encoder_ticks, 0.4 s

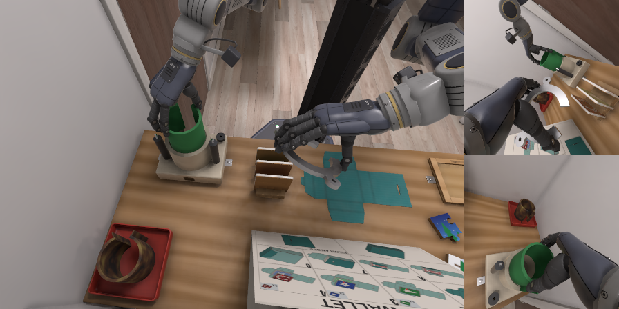R joints -4 23 -19 84 -8 -72 25, 554 -80 211, -1 -1 -100, 100 -1 -1, 88, tips 15 -5 125, 24 98 125, 6 98 125, -10 43 56, -22 41 51. L joints -1 0 23 109 48 -81 -88, 447 195 251, 44 -2 -90, -41 88 -22, 96, tips 15 23 118, 21 -110 122, 4 -110 123, -13 -106 122, -27 -101 104. Torso joints 743. Base. Camera 706 260 640, -34 -37 -86, -72 70 -2
2003,2312,1827,3001,1959,1226,2328,88,15,-5,125,24,98,125,6,98,125,-10,43,56,-22,41,51,2034,2047,2311,3286,2593,1121,1049,96,15,23,118,21,-110,122,4,-110,123,-13,-106,122,-27,-101,104,743,0,0,2048

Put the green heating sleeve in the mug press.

2004,2294,1826,2963,1950,1281,2337,73,16,18,127,23,85,127,6,87,125,-10,43,56,-21,41,52,2034,2046,2311,3287,2593,1121,1049,96,13,13,121,19,-97,126,5,-104,124,-10,-100,124,-28,-102,103,743,0,0,2048
